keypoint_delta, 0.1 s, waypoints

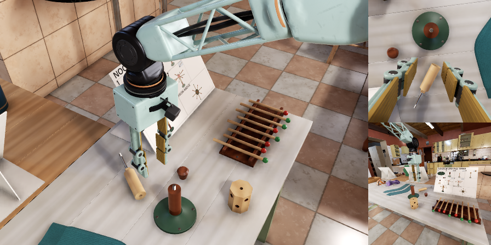R -81 686 605, 0 100 -1, -71 -1 -70, 53. Camera 856, 0 67 74, 100 0 0

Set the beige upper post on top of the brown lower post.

R491506506479499518520500488
